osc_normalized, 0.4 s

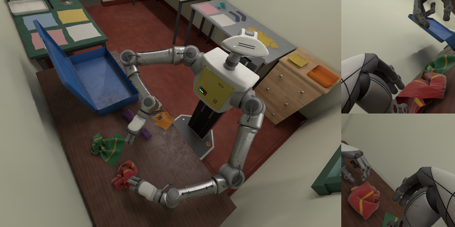R 637 -87 933, 36 11 -93, 89 26 38, 37, tips 14 24 134, 25 77 135, 7 77 135, -11 43 71. L 759 83 833, 32 -65 -69, -31 62 -72, 27, tips 15 -30 134, 25 -73 135, 7 -73 135, -11 -43 70. Base. Camera 789 229 1776, -44 -32 -84, -74 66 14

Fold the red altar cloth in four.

[0.000, 0.000, 0.000, 0.000, 0.000, 0.000, 0.27, 0.000, 0.000, 0.000, 0.000, 0.000, 0.000, 0.000, 0.000, 0.000, 0.000, 0.000, 0.000, 0.050, -0.096, -0.030, 0.000, 0.000, 0.000, 0.48, -0.004, 0.021, 0.008, 0.006, -0.002, 0.001, 0.000, 0.006, 0.004, 0.000, 0.000, 0.007, 0.000, 0.000, 0.000]
